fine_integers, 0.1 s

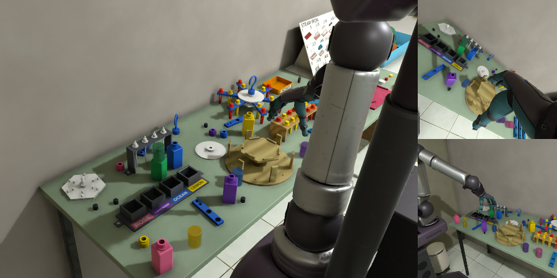R 324 -321 280, 0 0 -100, 100 0 0, 96, tips 15 -12 123, 21 106 124, 4 106 125, -13 107 122, -28 104 102. Base. Camera -145 580 880, 54 -63 -56, -74 -67 5
32359,-32127,28020,22188,22192,-26,9600,1495,-1202,12307,2113,10562,12425,395,10631,12533,-1255,10666,12164,-2815,10434,10224,0,0,0

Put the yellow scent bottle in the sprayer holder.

32454,-32431,27893,22201,22200,-21,9600,1492,-1200,12307,2113,10562,12425,393,10631,12533,-1256,10666,12164,-2816,10434,10224,1696,-3346,0
